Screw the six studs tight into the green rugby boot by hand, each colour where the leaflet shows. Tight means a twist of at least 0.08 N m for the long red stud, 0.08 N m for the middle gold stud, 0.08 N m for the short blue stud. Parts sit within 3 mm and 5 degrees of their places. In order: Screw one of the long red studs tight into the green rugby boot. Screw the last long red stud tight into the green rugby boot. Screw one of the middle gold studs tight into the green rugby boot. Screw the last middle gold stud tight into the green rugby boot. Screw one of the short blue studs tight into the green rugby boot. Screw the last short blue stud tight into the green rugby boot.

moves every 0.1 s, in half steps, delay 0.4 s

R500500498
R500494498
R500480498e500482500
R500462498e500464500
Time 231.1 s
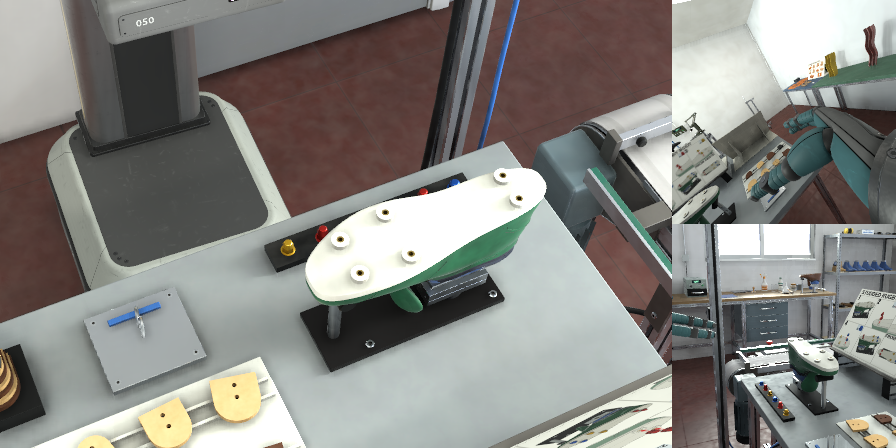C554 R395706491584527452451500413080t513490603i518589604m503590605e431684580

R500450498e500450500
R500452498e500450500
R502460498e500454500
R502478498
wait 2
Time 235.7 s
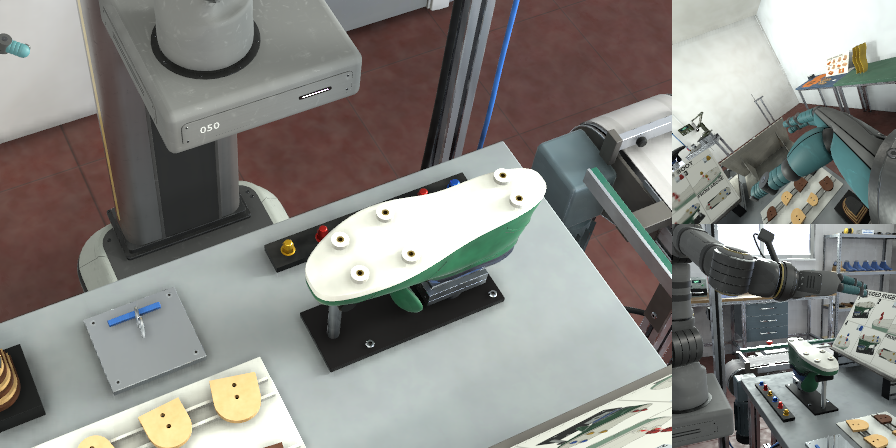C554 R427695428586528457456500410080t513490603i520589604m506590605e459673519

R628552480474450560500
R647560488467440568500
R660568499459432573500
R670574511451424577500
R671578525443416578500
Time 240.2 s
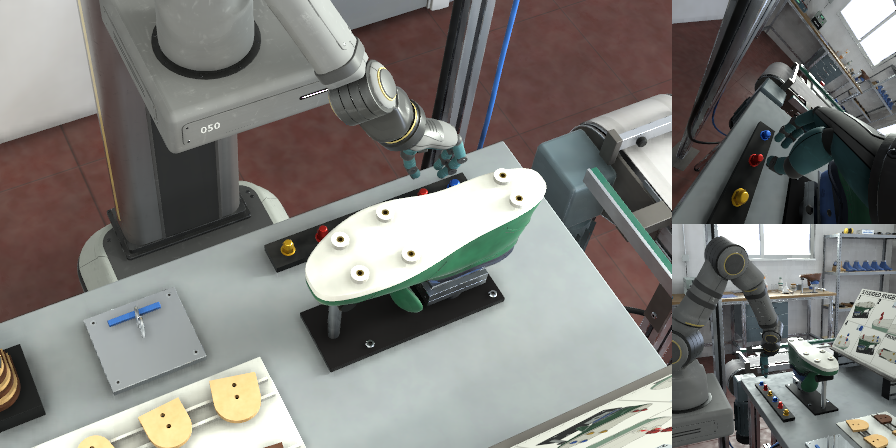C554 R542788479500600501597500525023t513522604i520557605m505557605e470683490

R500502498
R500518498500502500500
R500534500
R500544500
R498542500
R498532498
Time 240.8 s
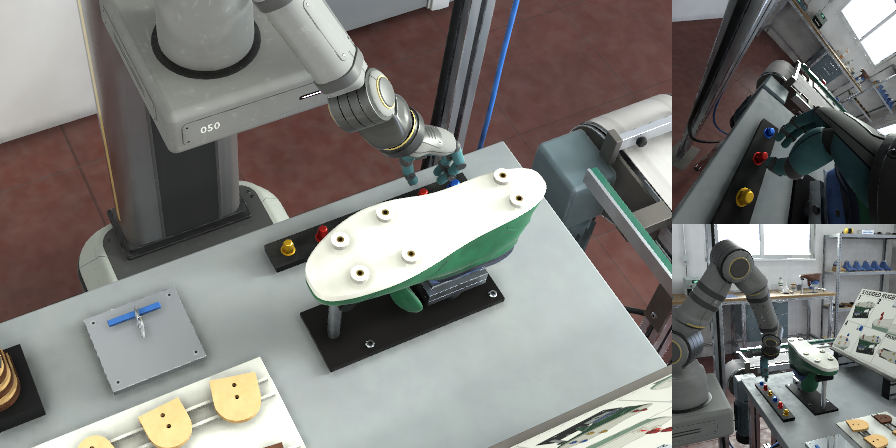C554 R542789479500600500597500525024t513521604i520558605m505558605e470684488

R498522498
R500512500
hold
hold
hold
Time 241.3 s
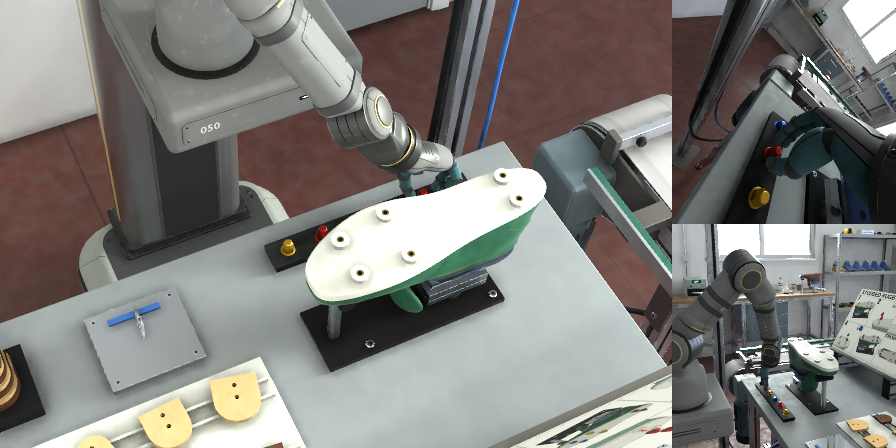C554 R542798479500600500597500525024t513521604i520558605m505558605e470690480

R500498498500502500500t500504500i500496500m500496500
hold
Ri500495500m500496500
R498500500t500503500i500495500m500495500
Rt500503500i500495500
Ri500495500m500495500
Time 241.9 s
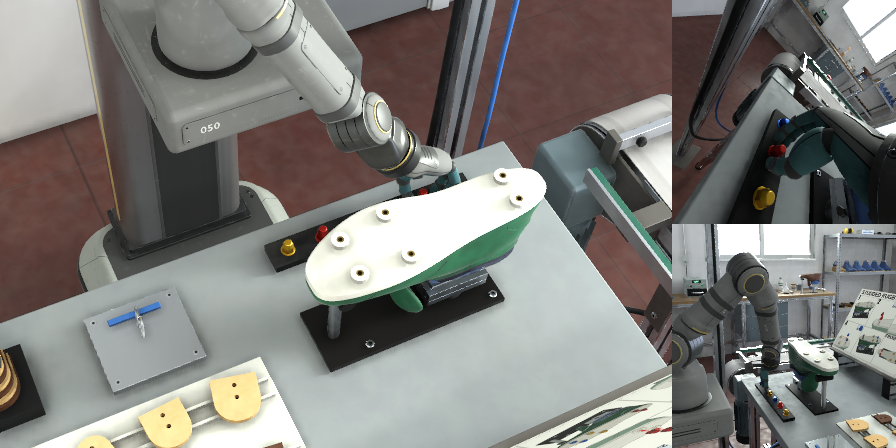C554 R542799479500600500597500524020t513523604i520556605m505556605e470691480

Rt500503500i500495500m500495500
Rt500498500i500495500m499500500
Rt500502499i500499499m500499499
Rt500507498i499498498m500498498
Rt501511497i499498498m500496498
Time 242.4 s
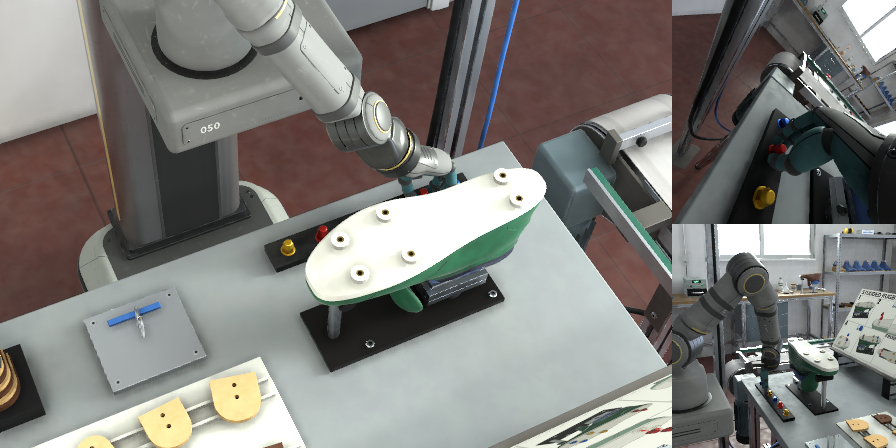C554 R542799479500600500597500524011t513526604i520549606m505550605e470691480

Rt501508498
R500494498t501506499
R500486498
R500472500500490500500
R500456500500476500500t500507498m500495498
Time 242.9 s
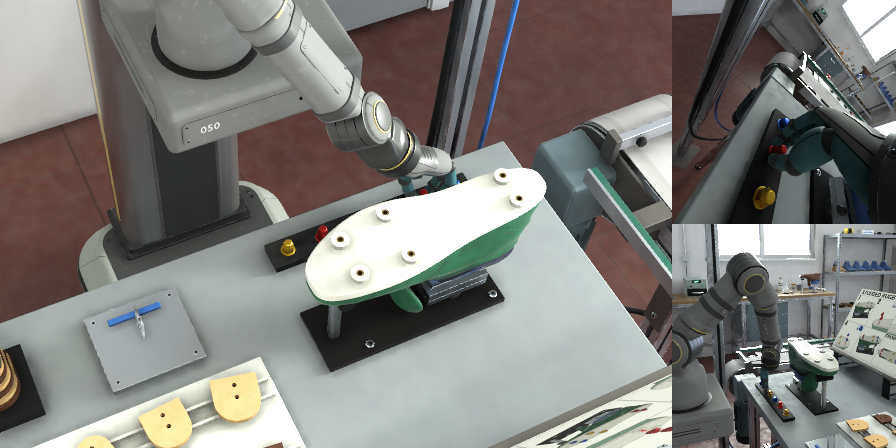C554 R542799479500600500597500524008t513527604i520547605m505550605e470691480

R500434500500464500500
R498414498500458500500t501508498i500497499
R498400498500456500500t501509497i499496499m499494497
R498392498500456500500
R500390498500456502500t501509497
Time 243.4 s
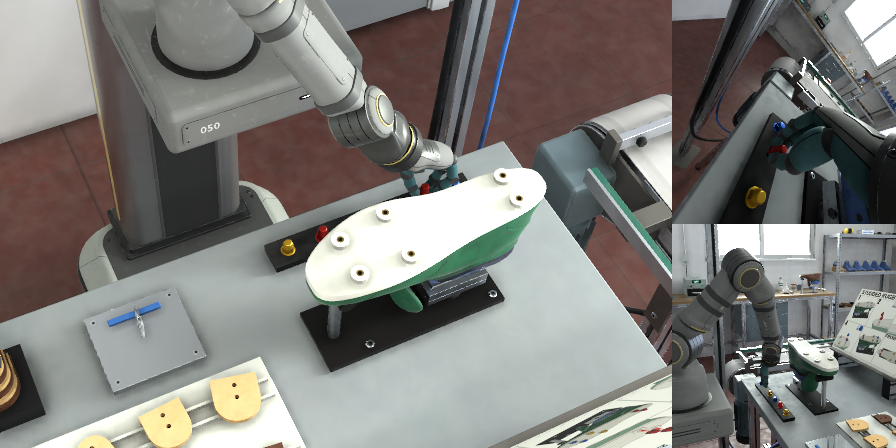C554 R542793479500600500595500532008t513527604i520547605m505550605e472685486

R498388498502456502500
R502388496502456502500
R505390490502456500500
R520402475502454500500
R537426452502454500500
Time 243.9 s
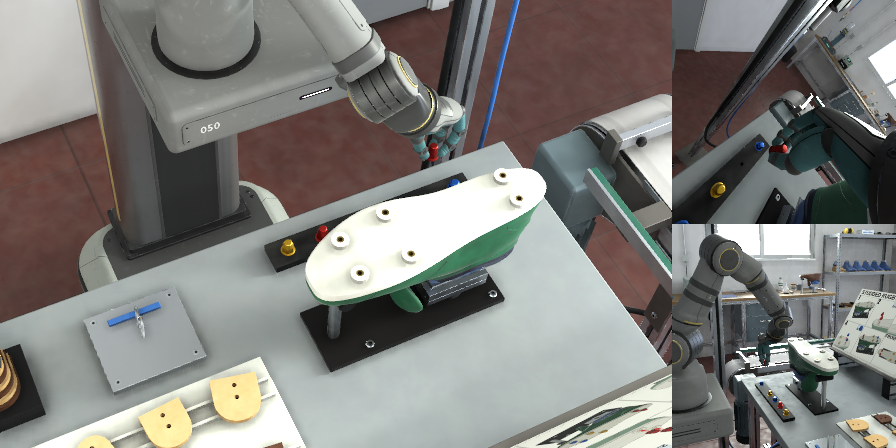C554 R542770479500600499578500563008t513528604i520548605m505550605e472678499

R553454429502456500500
R564480414500456500500
R564496414500456500500
R557504424500456500500
R542510443500458500500
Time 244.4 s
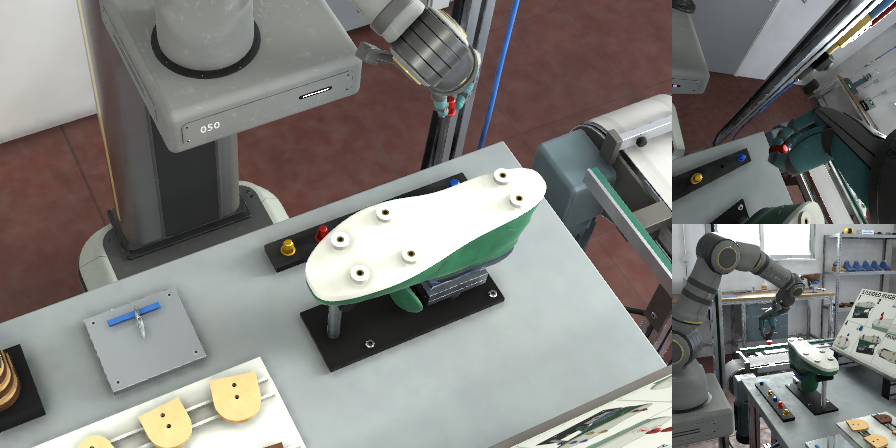C554 R547748474500600500551500586008t513528604i520548605m505549605e476683491

R528516464500458500500
R515516481498466498500
R507510492498480498500
Rt499508498m500493498
R498500498500498500500
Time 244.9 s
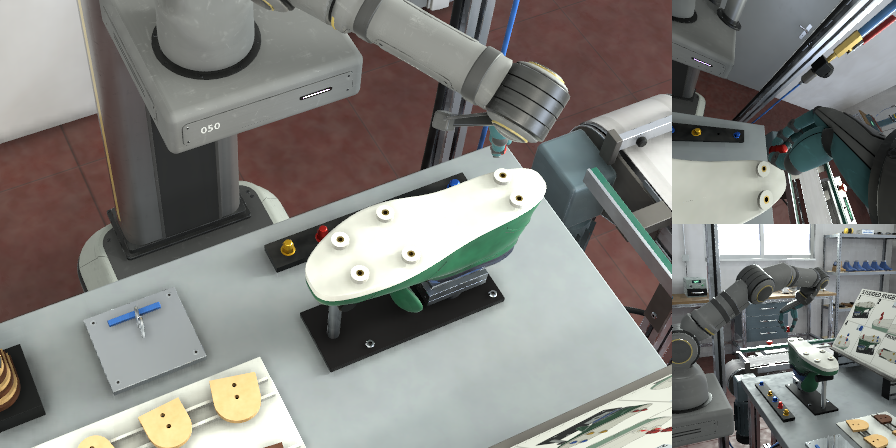C554 R559747457499600501518500598008t513528604i520548605m505549605e497705478

hold
hold
hold
R498510500
R496520502
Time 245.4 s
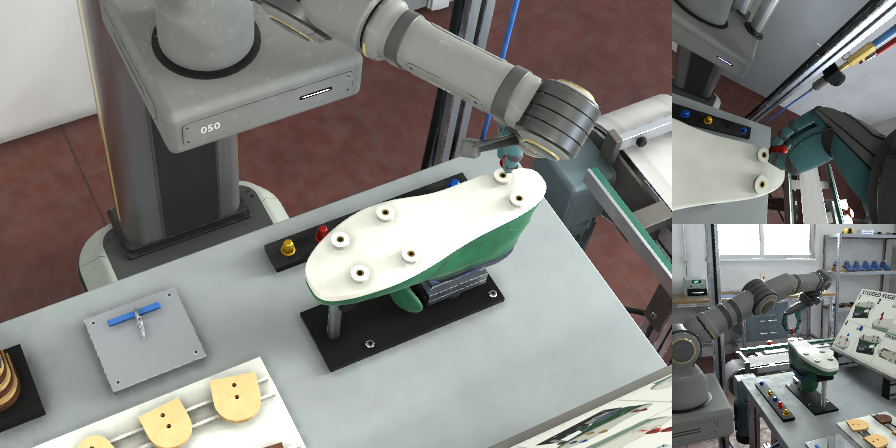C554 R560749455500600500506500600008t512528604i519547605m505549606e501710478

R496522502
R496518500
R498512498
R498510498
R498506498
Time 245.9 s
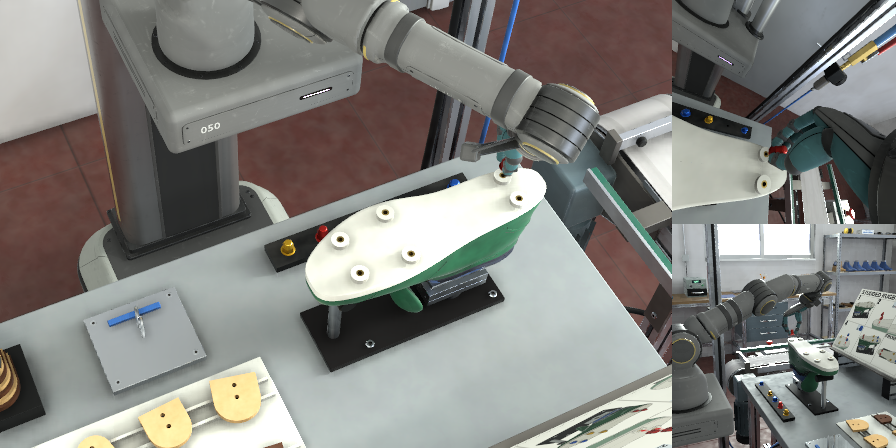C554 R560751456500600500506500600008t512527604i519547605m505549606e500709477

R498506498
hold
hold
R500502498500542500500t501511497m500492496
R500502498500584500500t501512496
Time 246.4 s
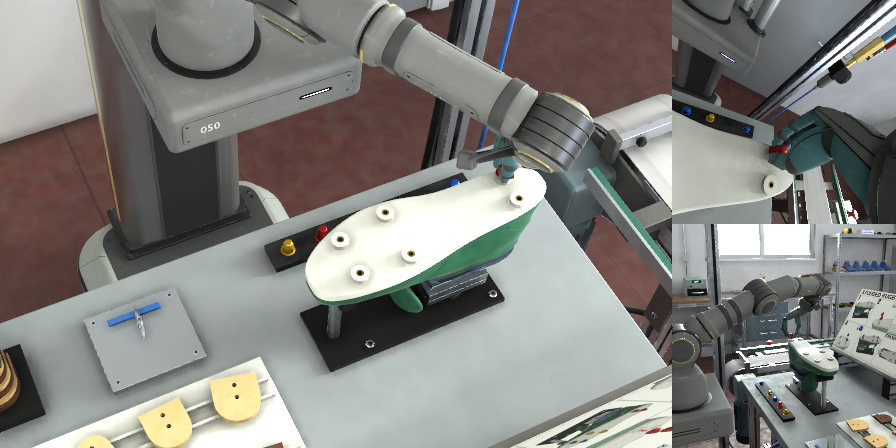C554 R560754456500600500506500600008t512528604i520547605m505549606e500709477

R500500498500612500500i499495499m500492496
R500500498500618500500
R500500500500618500500
R500500500500620500500
R500500498500618500500
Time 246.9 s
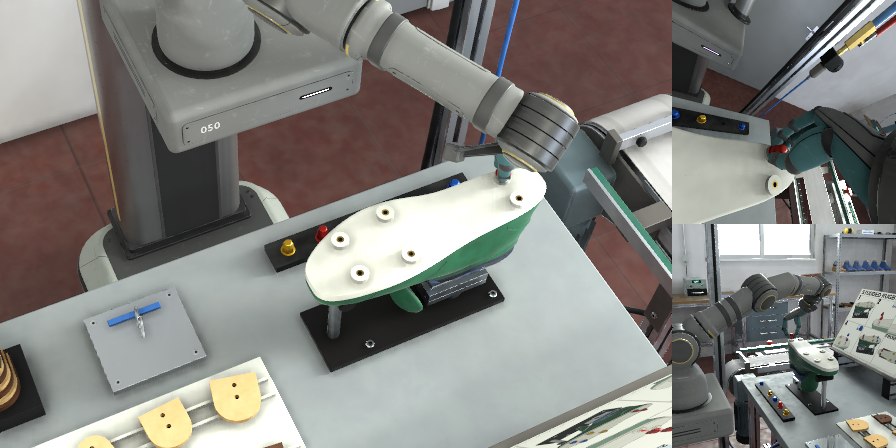C554 R560754456500600500536500593007t513528604i520547605m505549606e489699477

R500500498500618500500
R500500498500618500500
R498502498500616500500
R498502498500606500500
R498502498500594500500
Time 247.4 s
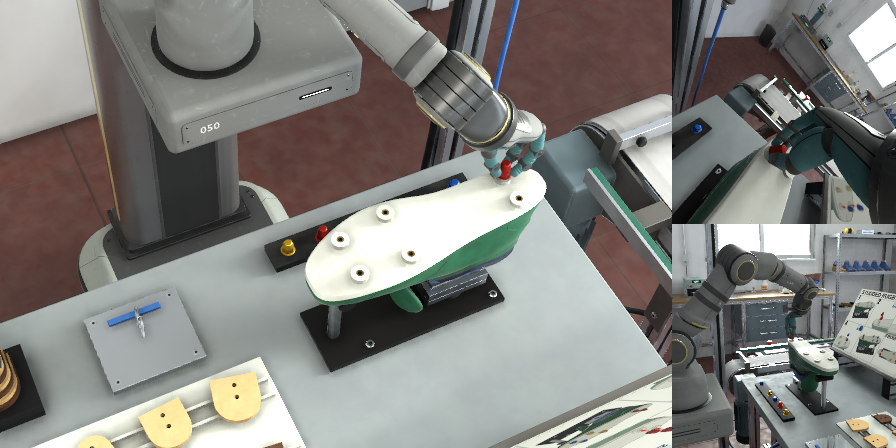C554 R560754456500600500597500525007t512528604i520546605m505549606e477681494

R500502500500588500500
R500502500500588500500e533498546
R500500500500590500500
R500500498498598502500
R500500496498608502500
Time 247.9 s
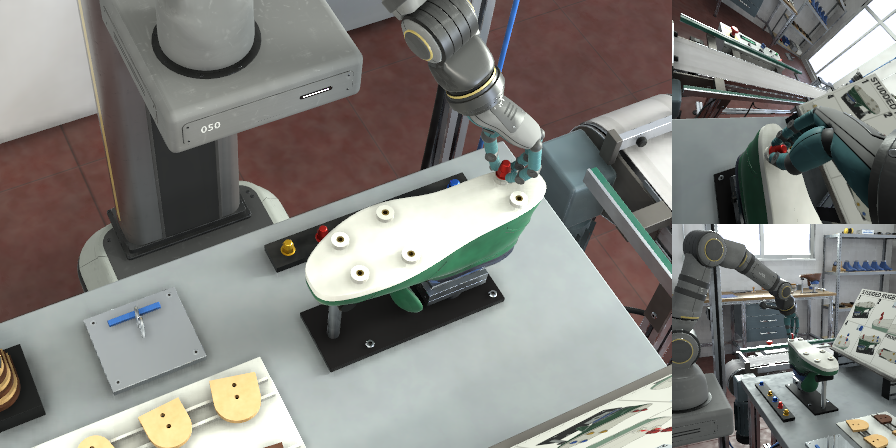C554 R560754456500600501582501443007t512528604i520547605m505550606e480675512

R500500496498614502500
R500500496498618502500
R500500496498618502500
R500500496498616502500
R500500498500588502500
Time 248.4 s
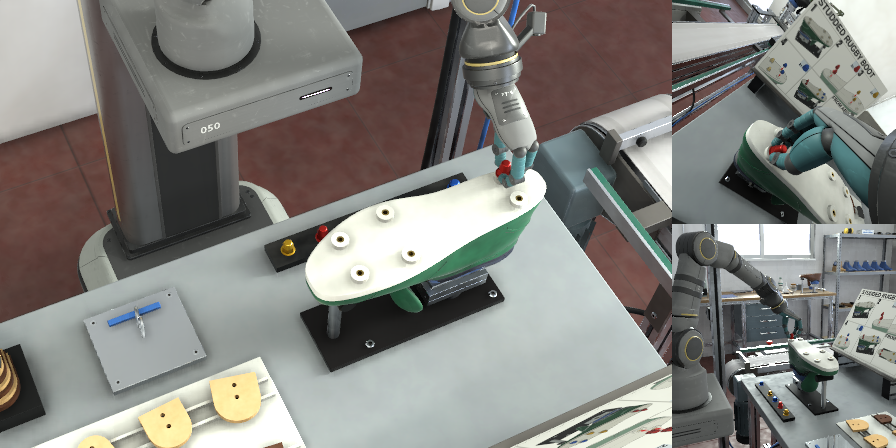C554 R560754456501600501519501402007t512528604i520547605m505550606e491677516

R500500498500546502500
Rt504512497i500498499m500491495
R500500500500502502500
hold
hold
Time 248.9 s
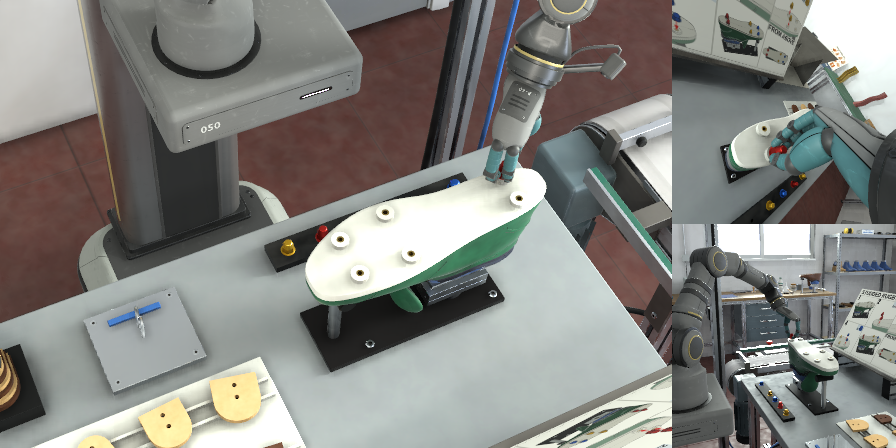C554 R560754455501600500440501420007t511528604i519546605m505550606e507687513

Rt503510497
R498500500500494500500t501504499i500499500m500496498
R498500500500482500500t500499500i500501500m500501500
R498500500500466500500t500499500
R498500500500434500500t500498500i500502500m500502500
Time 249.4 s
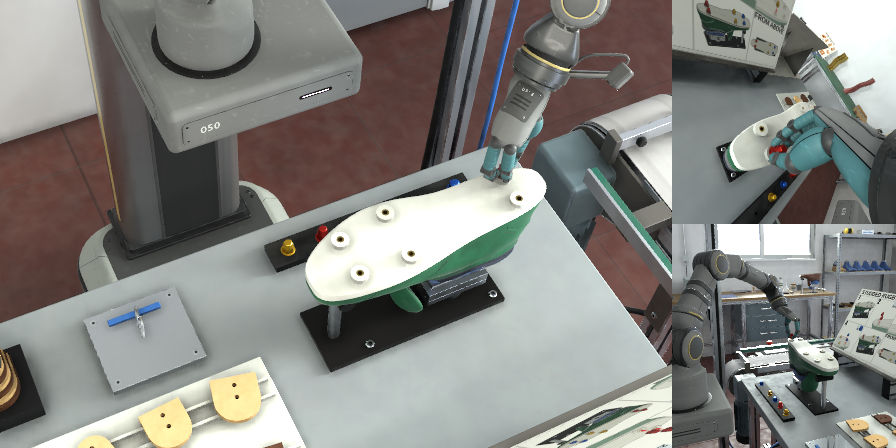C554 R560754455500600500438500422007t512528604i520546605m505550606e507687513

R498500498500404500500t500498500i500502500m500503500
R498498500500384500500t500496500i500504500m500505500
R498498500500380500500t500494500i500508500m500506500
R498498500500382500500t500496500m500503500
R498500500502386500500t500499500
